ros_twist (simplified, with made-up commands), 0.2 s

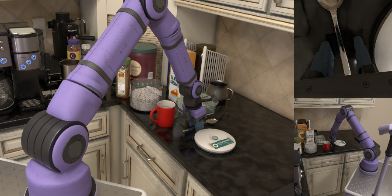R 806 -376 17, 19 -20 -96, -70 -71 1, 36. Camera -297 -426 641, 88 22 -42, 26 -97 4

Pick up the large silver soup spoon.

twist: {linear: {x: 0.002, y: 0.002, z: 0.000}, angular: {x: 0.00, y: 0.00, z: 0.00}}
gripper: {position: 0.004}
